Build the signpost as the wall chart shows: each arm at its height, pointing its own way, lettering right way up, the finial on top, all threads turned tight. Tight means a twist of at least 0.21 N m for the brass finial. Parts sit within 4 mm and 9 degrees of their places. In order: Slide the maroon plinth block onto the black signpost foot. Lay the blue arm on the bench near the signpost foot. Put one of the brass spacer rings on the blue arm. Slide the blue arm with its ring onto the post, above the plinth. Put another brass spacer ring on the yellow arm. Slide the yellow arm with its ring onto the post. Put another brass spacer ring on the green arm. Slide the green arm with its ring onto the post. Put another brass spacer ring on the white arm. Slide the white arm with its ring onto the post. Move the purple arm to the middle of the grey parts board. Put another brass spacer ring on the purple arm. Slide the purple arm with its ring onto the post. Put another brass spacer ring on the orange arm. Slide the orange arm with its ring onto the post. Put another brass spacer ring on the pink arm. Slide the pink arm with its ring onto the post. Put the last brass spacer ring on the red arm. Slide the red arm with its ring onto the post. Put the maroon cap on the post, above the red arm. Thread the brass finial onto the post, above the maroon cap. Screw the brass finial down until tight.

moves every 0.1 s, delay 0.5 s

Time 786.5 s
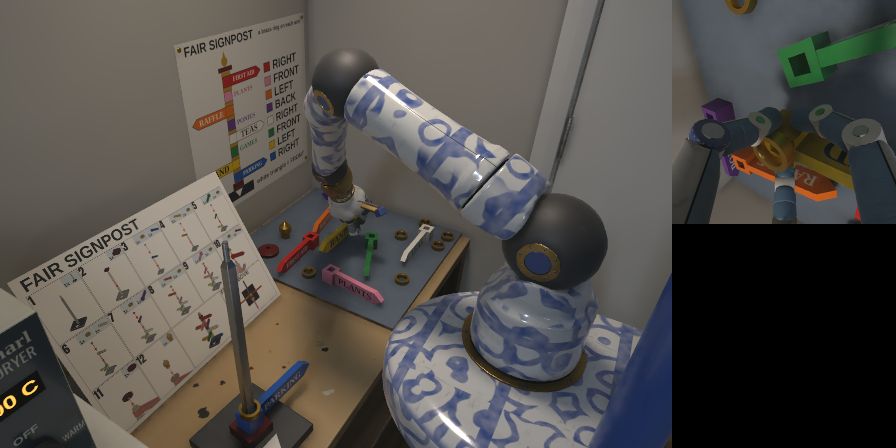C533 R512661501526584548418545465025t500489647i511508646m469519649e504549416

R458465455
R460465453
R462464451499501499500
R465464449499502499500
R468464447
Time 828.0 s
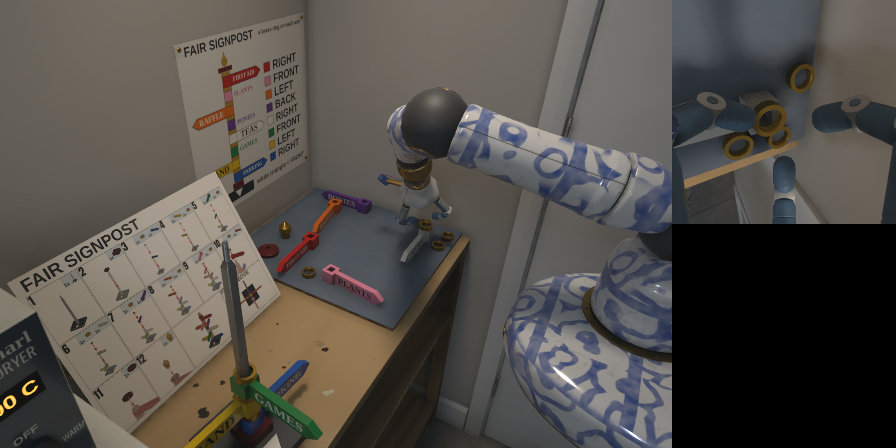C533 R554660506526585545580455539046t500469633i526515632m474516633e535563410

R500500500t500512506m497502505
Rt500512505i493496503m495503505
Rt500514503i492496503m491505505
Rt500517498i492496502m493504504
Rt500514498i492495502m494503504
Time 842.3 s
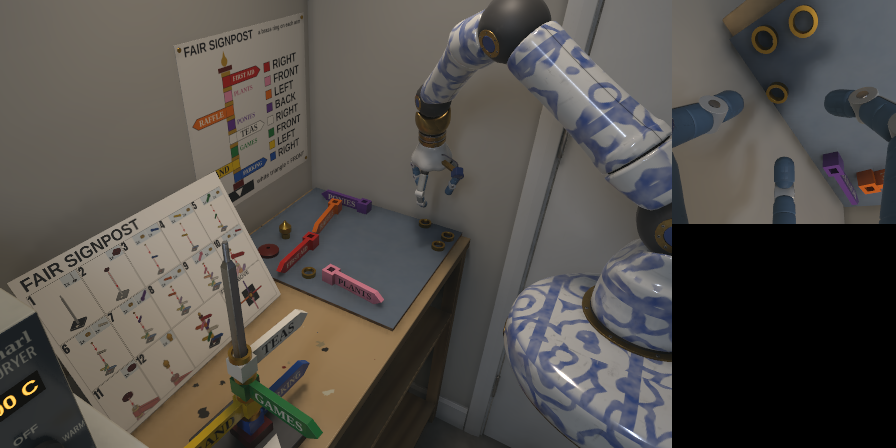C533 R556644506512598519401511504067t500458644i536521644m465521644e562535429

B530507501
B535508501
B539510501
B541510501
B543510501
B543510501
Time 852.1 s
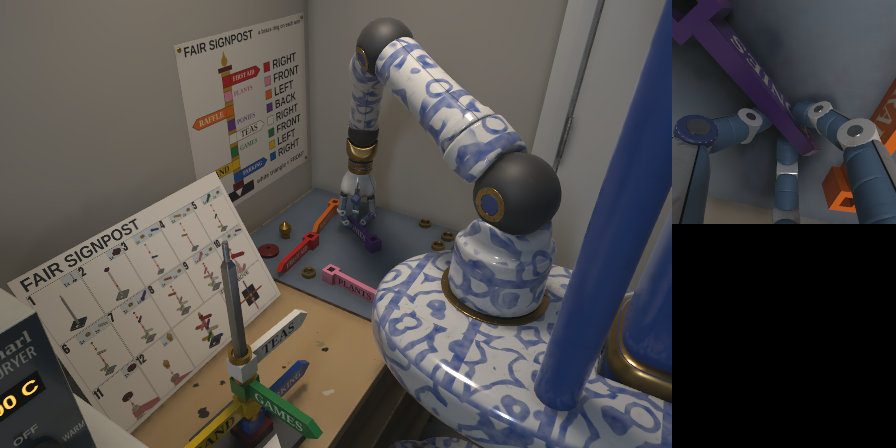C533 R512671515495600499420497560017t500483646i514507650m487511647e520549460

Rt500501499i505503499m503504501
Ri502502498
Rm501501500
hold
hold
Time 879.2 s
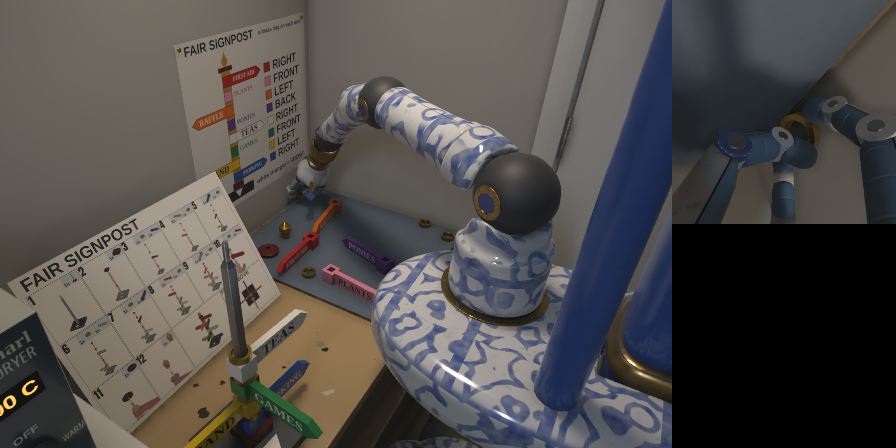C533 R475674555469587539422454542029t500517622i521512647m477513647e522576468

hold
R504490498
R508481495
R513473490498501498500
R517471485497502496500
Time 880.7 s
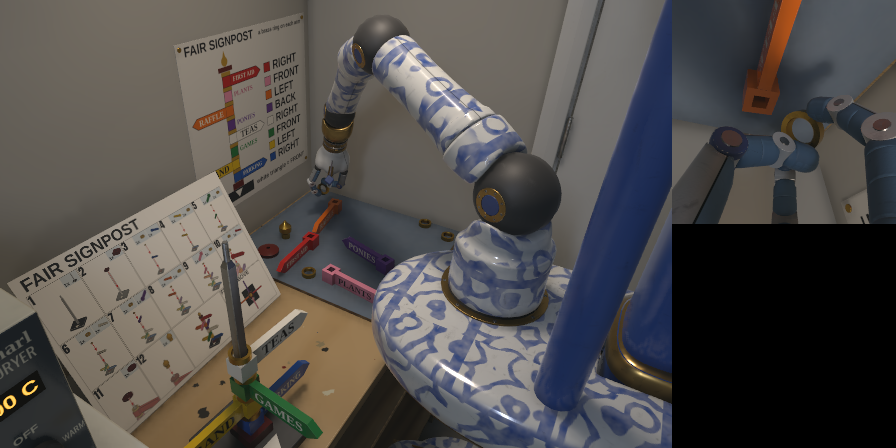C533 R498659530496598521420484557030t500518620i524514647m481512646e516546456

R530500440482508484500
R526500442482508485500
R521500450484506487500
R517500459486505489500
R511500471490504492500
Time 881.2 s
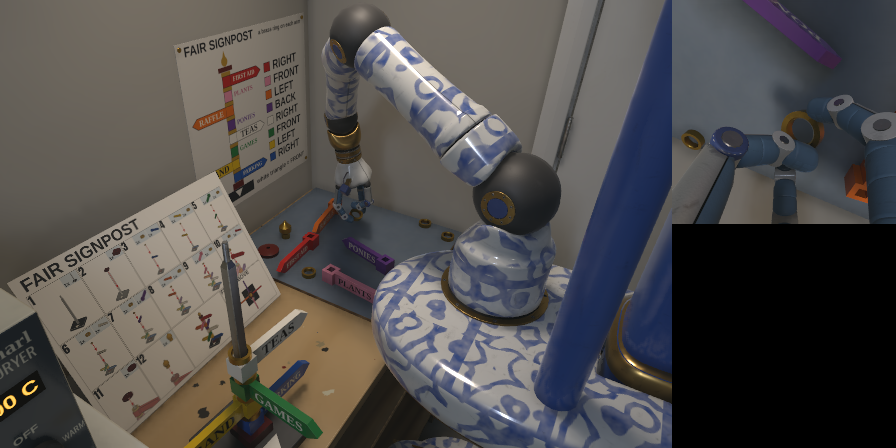C533 R518658498526596491430526567030t500518620i524514647m481512646e508542446

R507500481493503494500
R504500490
hold
hold
hold
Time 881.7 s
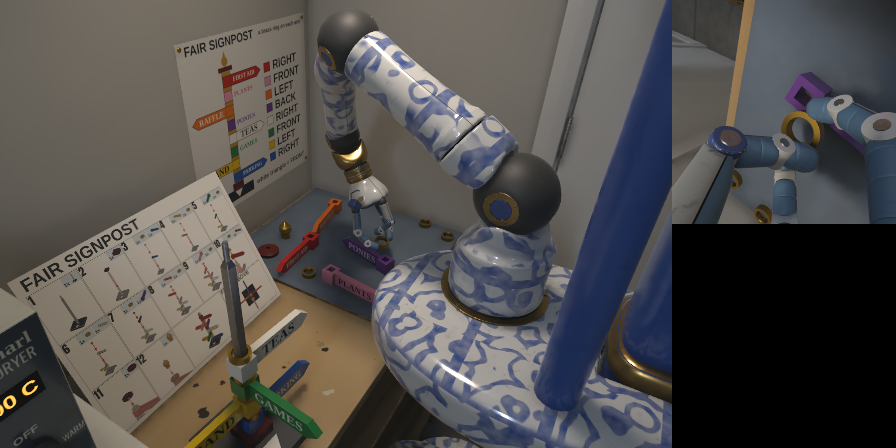C533 R529658475542584466444553564030t500518620i524514647m481512646e505543443

R500508500497500502500
R500516501495500503500
R501517501496500502500
R500514500498500501500e498513506
R500508499
hold
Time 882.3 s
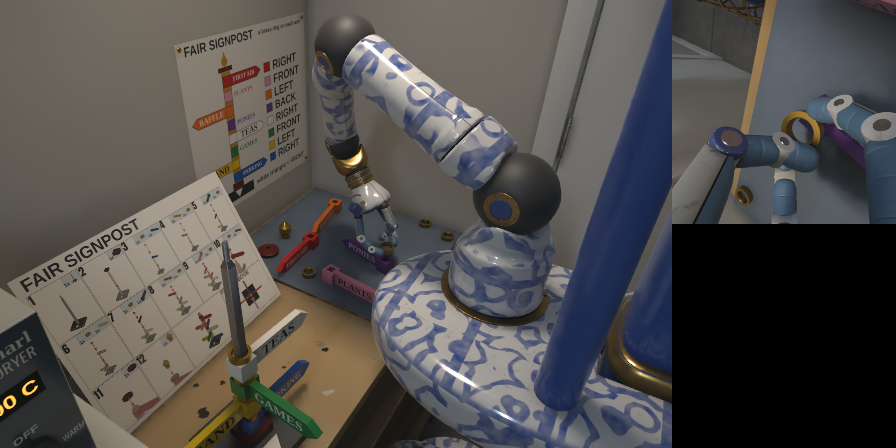C533 R530658471544581462447558562030t500518620i524514647m481512646e504546444

hold
Rt500499505i509505500m490506500
Ri511506499m491505499
Rt500499505i511506499m491505498
Rt500499504m490505500
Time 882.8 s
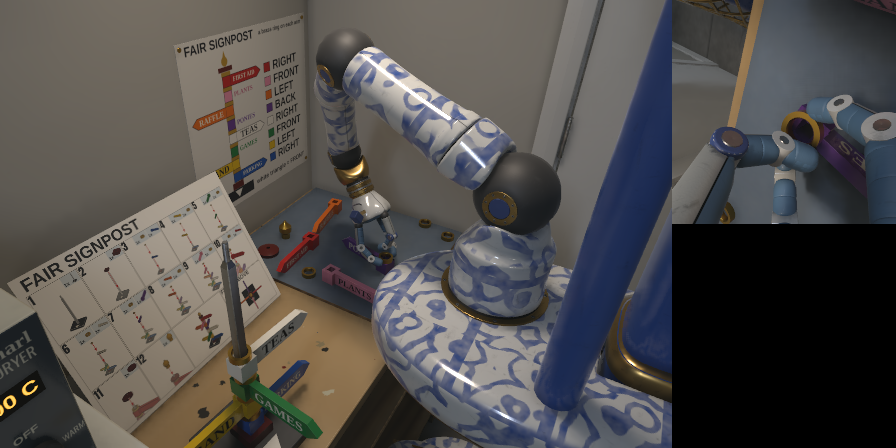C533 R530665471542580457446560559029t500517620i524514647m481512646e504551447

Rt500499502i501500500m493503501
Rt500501497i498499500m496501501
Rt500501496
hold
Rt500500498
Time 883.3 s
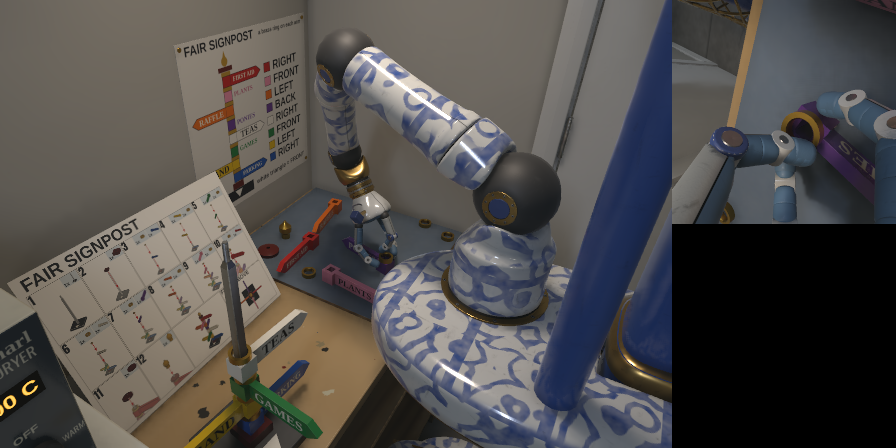C533 R530665471542580458446560559042t500517625i533519647m473517645e504551447

Rt500500499
hold
Rt500500501
Rt500488506i490495491m510495491
R500497500t500461510i494497487m507496487
R500493501t500452511i501500493m499500493
R501485501t500460512i507504501m493504501
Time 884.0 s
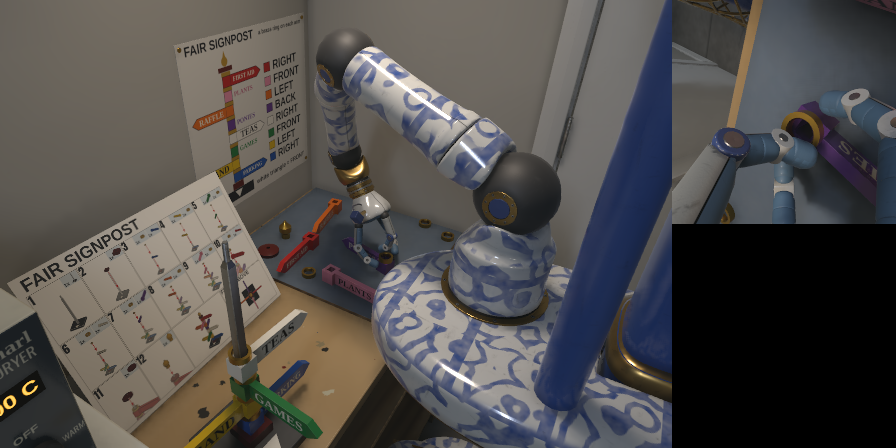C533 R530665471542580458446560559047t500517623i533519646m467519646e504551447

R503477504501498500500t500479507
R509470513504491501500t500492502i503502502
R514467523508483501500t500497500
R516463535512475502500t500500499
R512460544514468504500
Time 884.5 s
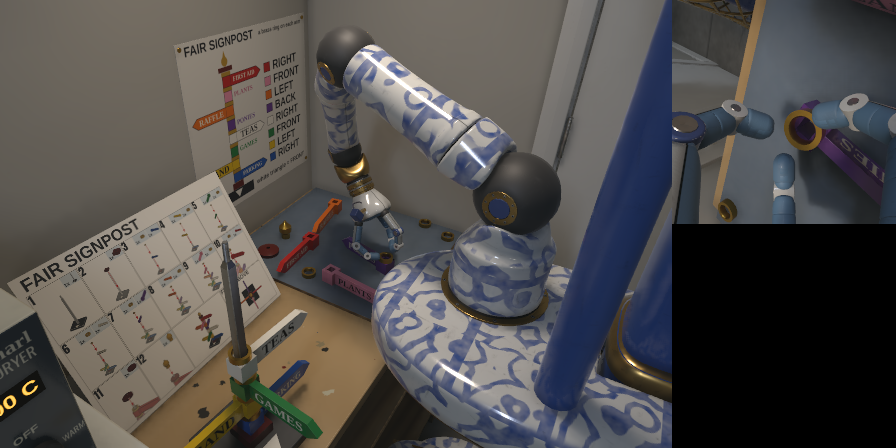C533 R530663471542580458446560559044t500476635i528516637m472516636e504550447

R504458549515465506500
R495457550515463507500t500499500
R482456546515462509500
R472455540514462511500
R463456531512463513500
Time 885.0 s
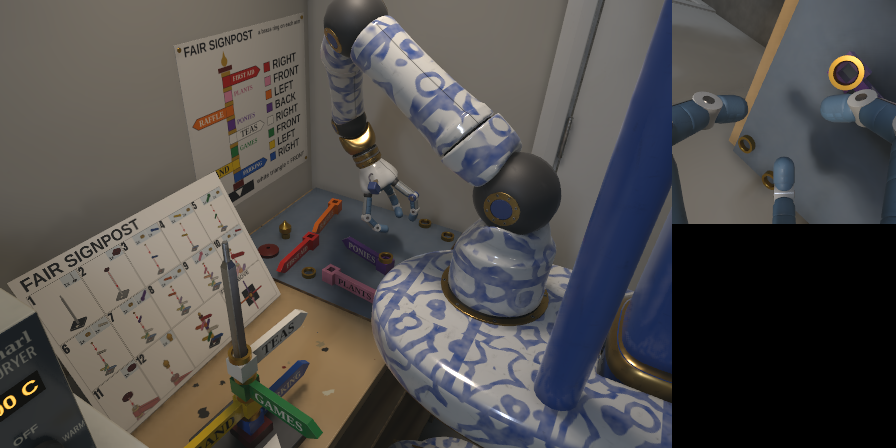C533 R536646483547586481428550549059t500463640i533519640m468519639e507536440

R456457523511463515500
R451458511509463516500
R449458501507464516500
R452461492505467515500
R457465487503471514500
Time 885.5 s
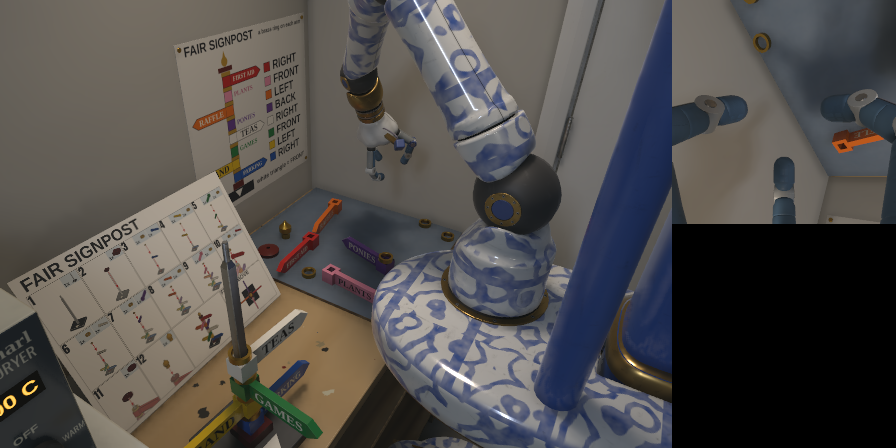C533 R527624508527592530404528501060t500462639i533519640m468519640e520517429

R467474486502478511500
R478483488501486508500
R489492493500493504500
R496497498
hold
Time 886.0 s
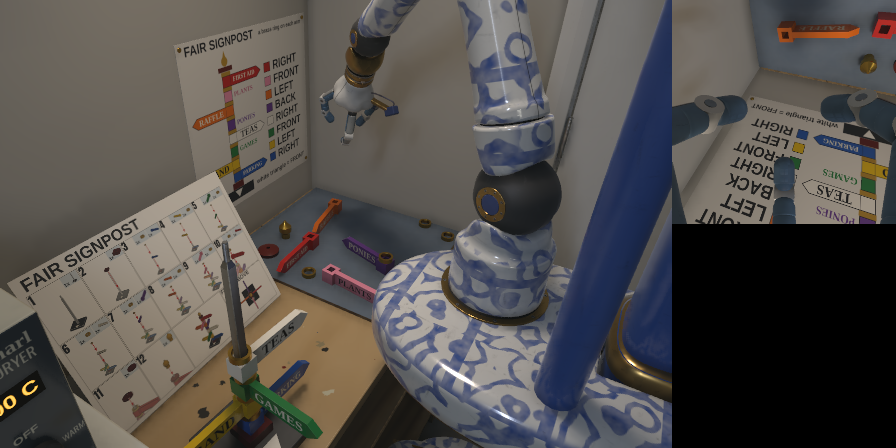C533 R502603510479588543416506445060t500462639i533519640m468519640e543504422

hold
hold
B497503500
B491507500
B483512500
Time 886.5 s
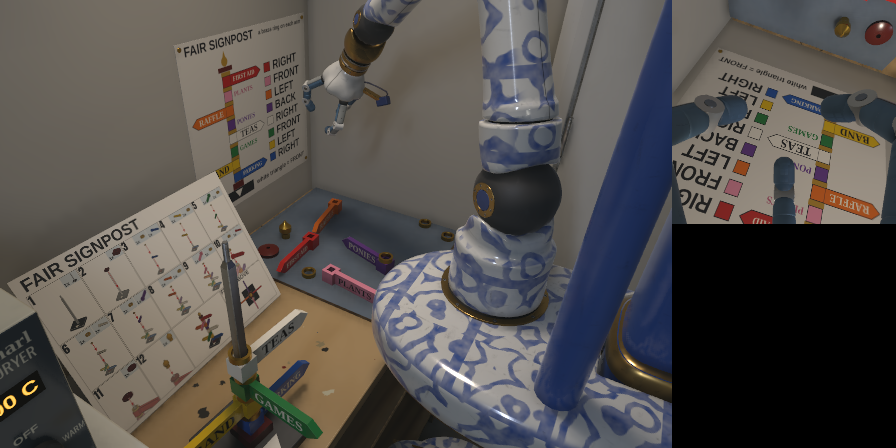C533 R494597506464585539427501432060t500462639i533519640m468519640e550502420

B477517500
B471521500
B466524500
B462527499
B460530499
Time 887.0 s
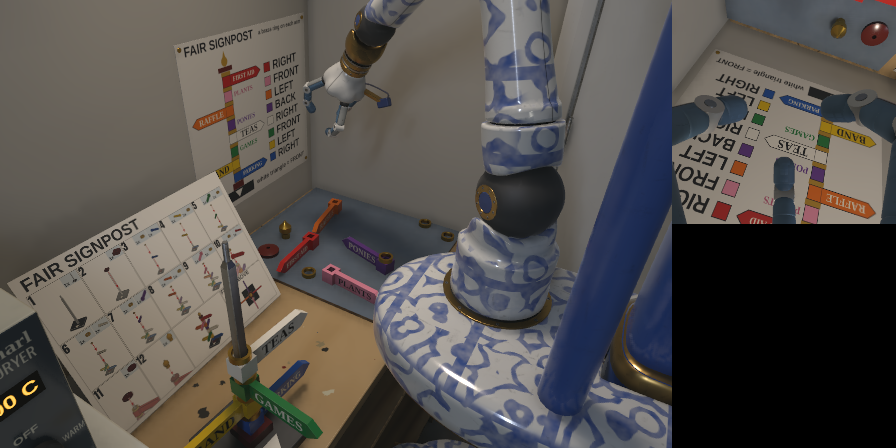C533 R494597503464585539427500432060t500462639i533519640m468519639e551502419

B459531500
B459530500
B459529500
B462527500
B466525500
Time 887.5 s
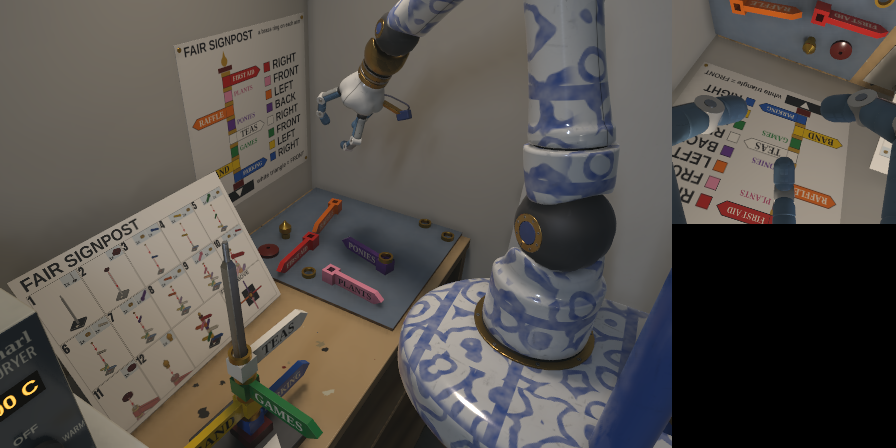C533 R503597484464585539427500432060t500462639i533519640m468519640e558502401

B471521499
B477517499
R500500501 B483512500
B491507500
hold
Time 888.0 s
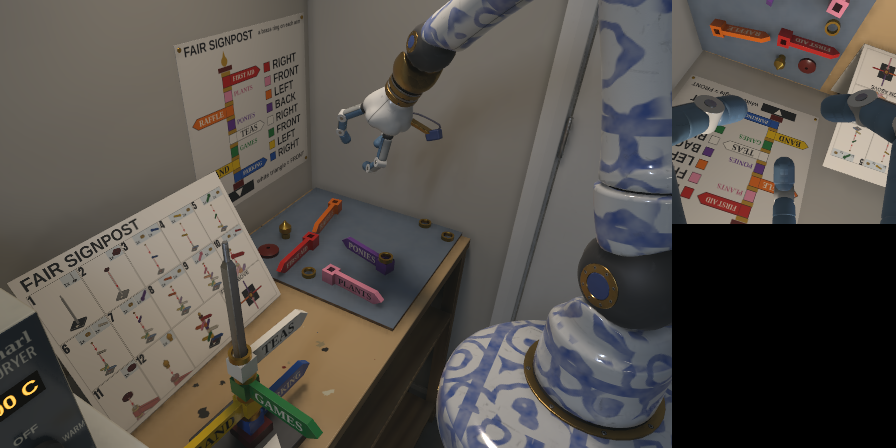C533 R513597460464585539427500432060t500462639i533519640m468519639e569502377

hold
hold
hold
hold
hold
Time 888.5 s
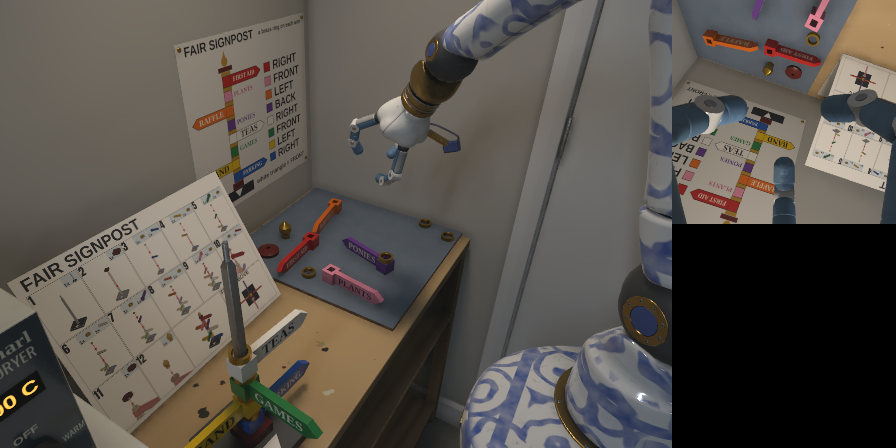C533 R518597450464585539427500432060t500462639i533519640m468519640e574502364

R498509509
R497520518
R496537528
R497549533
R501559532
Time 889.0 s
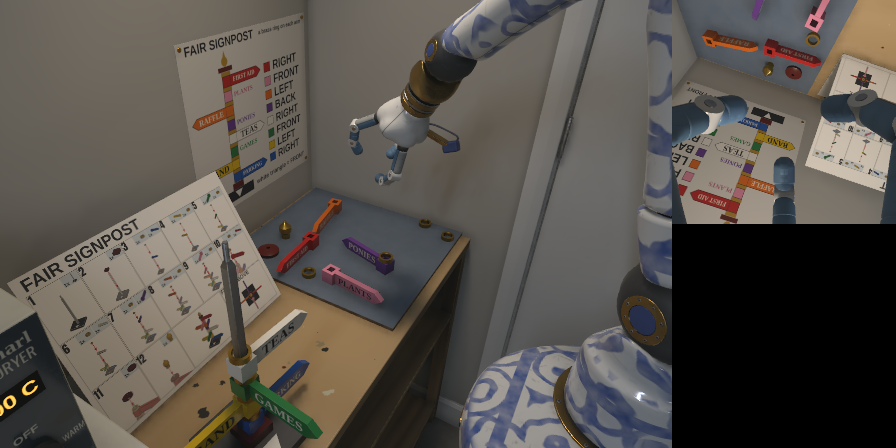C533 R517597450464585539427500432060t500462639i533519640m468519640e574502364

R505565527
R511568519
R514569512
R515565504
R515559498500499501500
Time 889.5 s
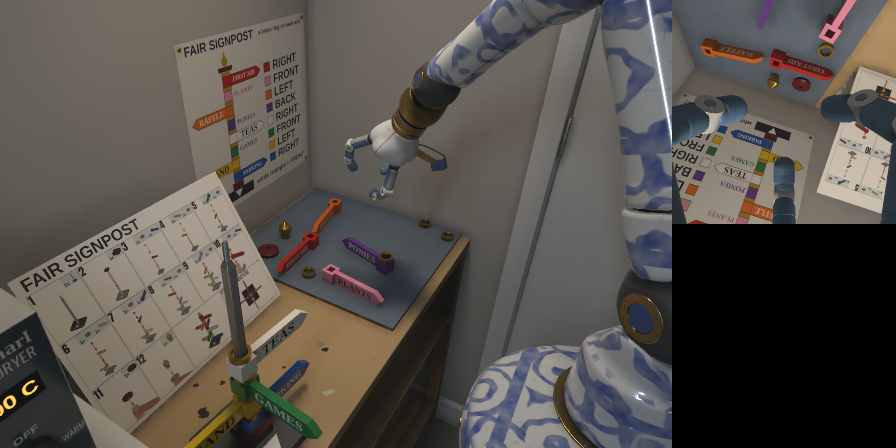C533 R516614462464585538427500432060t500462639i533519640m468519640e570509379

R513545496
R510530496
R504515497
hold
hold
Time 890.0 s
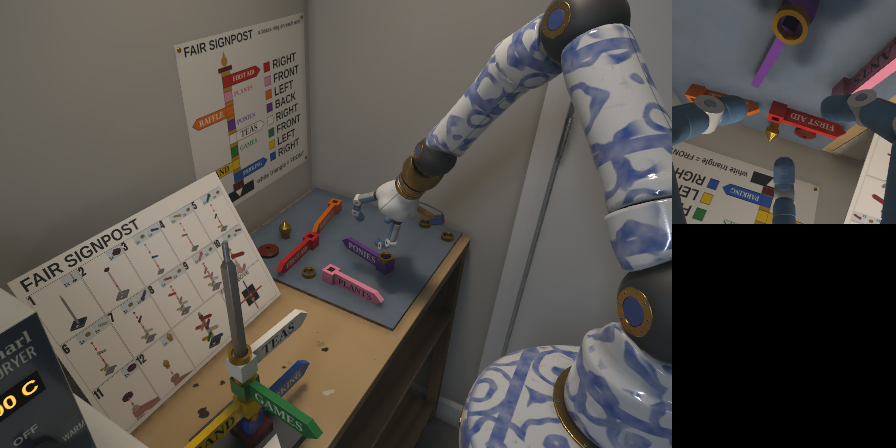C533 R521649469464585538427500432060t500462639i533519640m468519640e574530403

hold
Rt500490507i493496504m507496504
hold
Rt500492505i493496503m507496503
Rt500496502i492495503m508495503
Ri492495502m508495502
Rt500498500i492495502m508495502
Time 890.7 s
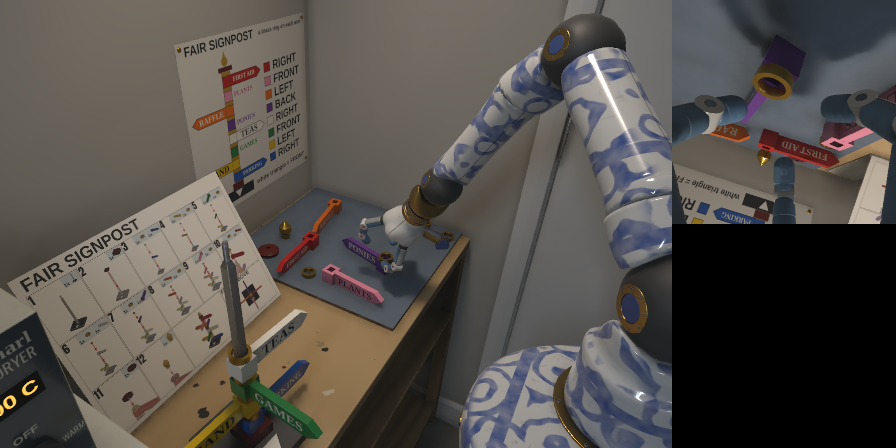C533 R524660468463585538428499431060t500462639i533519640m468519640e579539410

Ri492495502m508495502
Ri492495501m508495501
Ri492495500m508496500
hold
hold
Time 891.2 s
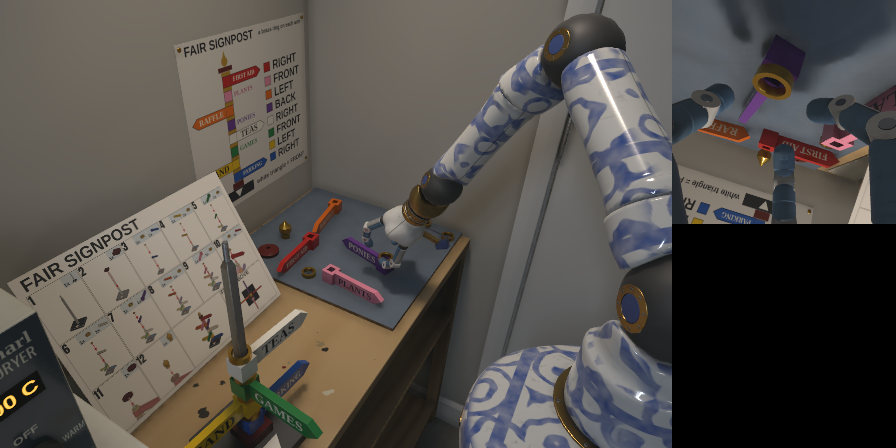C533 R524659468463585538428499431052t500450647i523513645m478513645e579539410

R501508499
R501516499500501500500i499500500
R500523500
R500524500
R502520501
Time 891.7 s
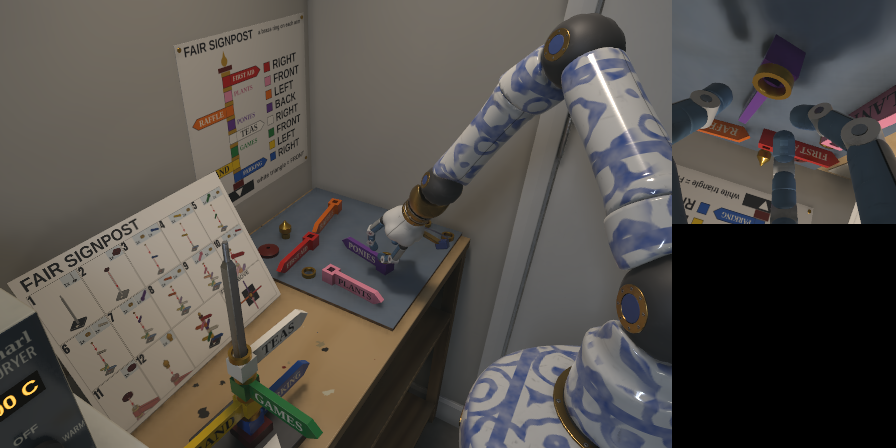C533 R524659468463585538428499431035t500449647i511506647m489506647e579539410

R503512502
R502506501
hold
hold
hold
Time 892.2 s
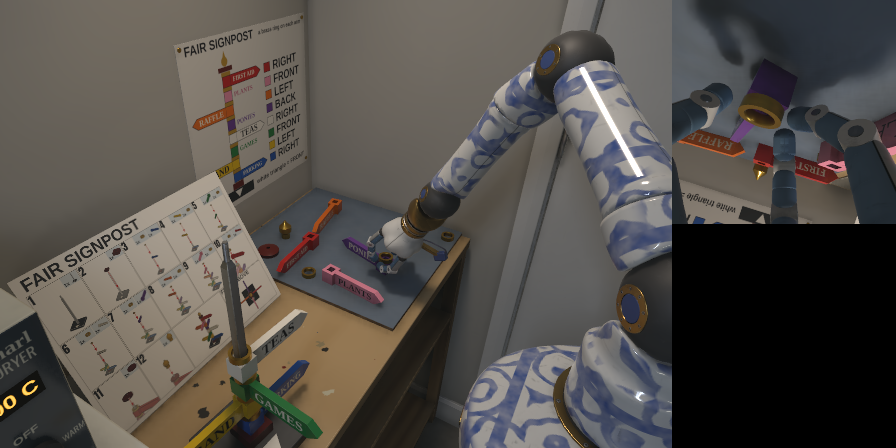C533 R524668468463585538427499432034t500449646i510506647m490506646e579546414

Rt500520500
hold
Rt500516500
Rt500509499m500499500
Rt500513498i501497500m500497500
Rt500516496i501495499m500495499
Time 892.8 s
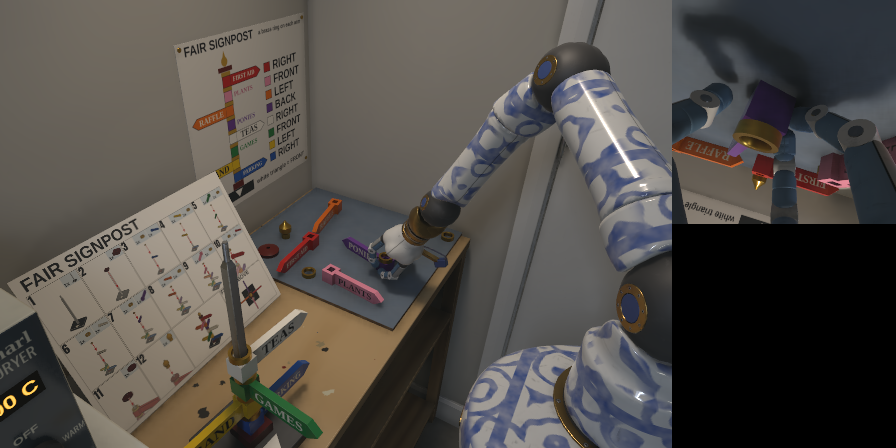C533 R525671468463585538427499432034t500449646i510506647m490506646e580549415

Rt500519495i501493499m500493499
Rt500520493i501491498m500491498
Rt500522492i501488497m500489497
hold
hold
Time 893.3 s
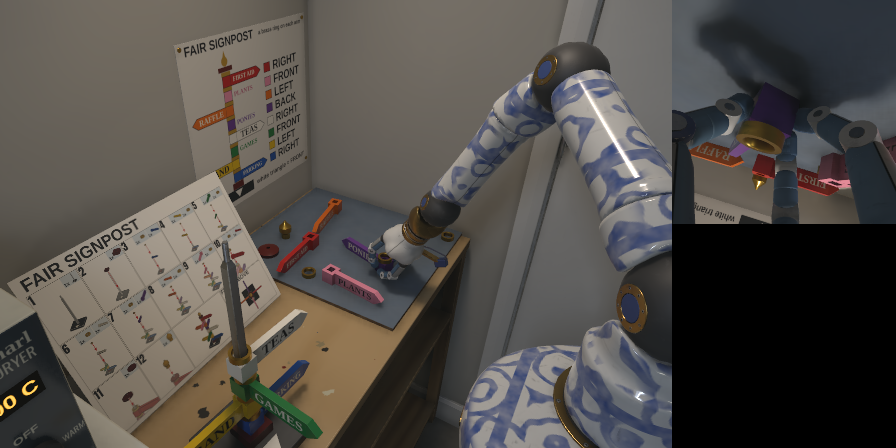C533 R525671468464585538427499432024t500467648i510508647m490508647e580549415

R500496500501500501500
R500491500502500503500e516499500
R501483500
R501475500
R499461499
R497449497
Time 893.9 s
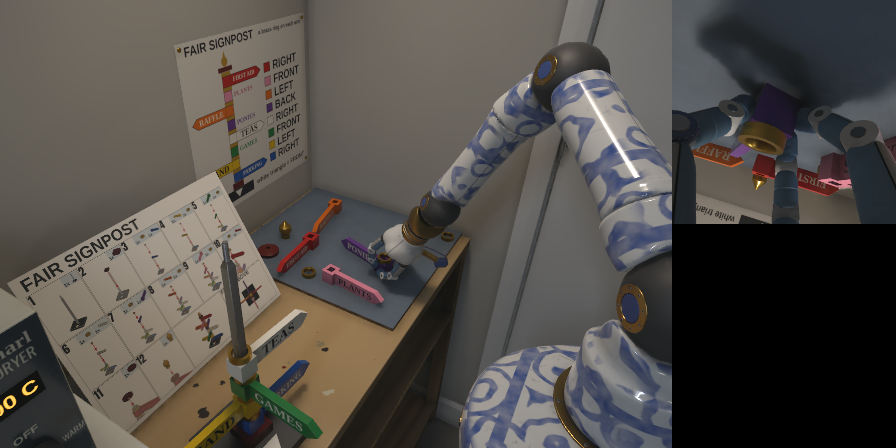C533 R525671468463585538427499432023t500468648i510509647m490509647e580549415

R492440491500499500500
R486437484
R479437476500499500500
R474441469500498500500
R471447462499498500500
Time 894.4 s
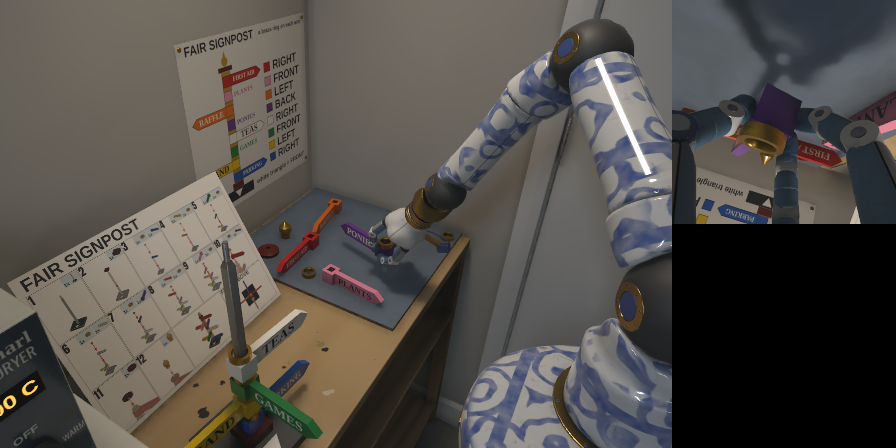C533 R525657468461583540427499432023t500468648i510509647m490509647e583541411

R469452456499498500500
R468455453500497500500
R467457451500497500500
R468458449499497500500
R467460448499497500500
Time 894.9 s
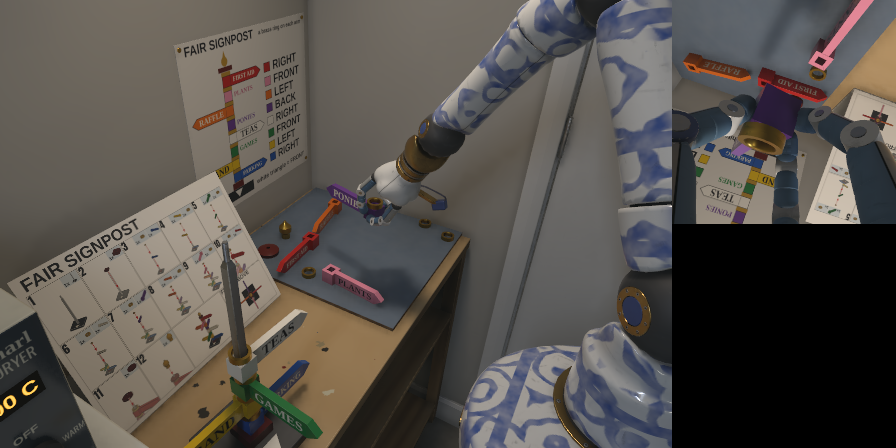C533 R516626456461583540428499430023t500468648i510509647m490509647e576517391

R468462447499497500500
R467463446500497500500
R468465445500497500500
R468468443500497500500
R468471441499496500500
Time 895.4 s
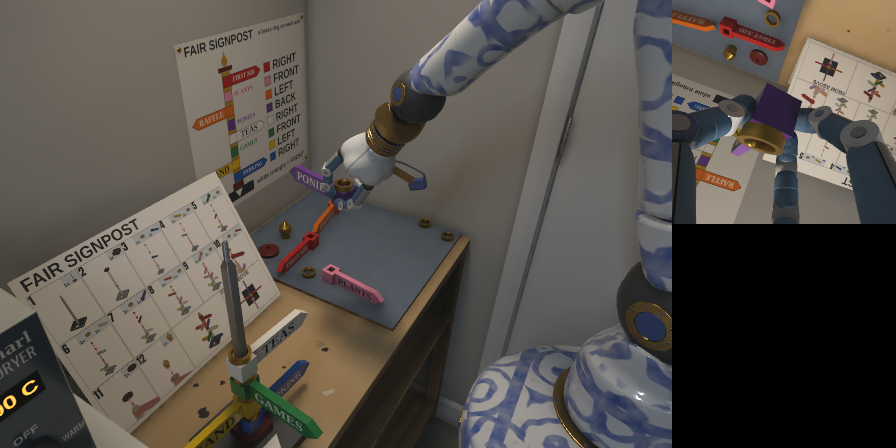C533 R500604431459583537431499427023t500468648i510509647m490509647e569502362

R469473440499496500500
R470476439500496500500
R472479439500496500500
R476484445
R481488453499497500500
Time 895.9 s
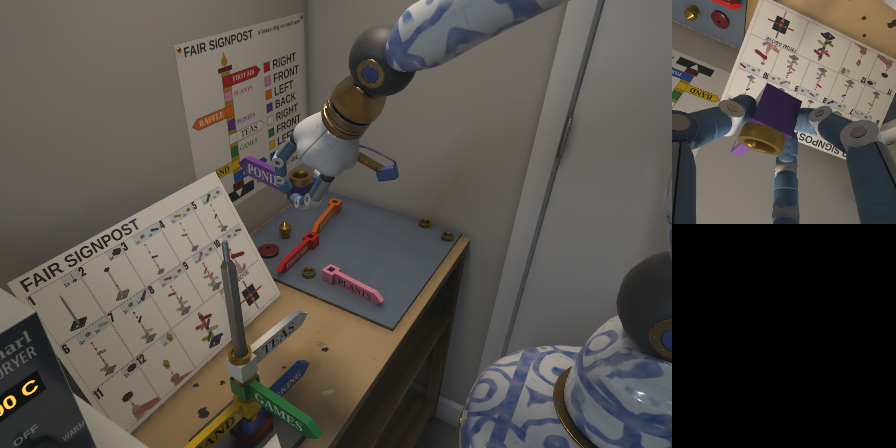C533 R484586402457583535435499424023t500468648i510509647m490509647e574498344

R486492466
R492495477
R496498489500499501500
hold
hold
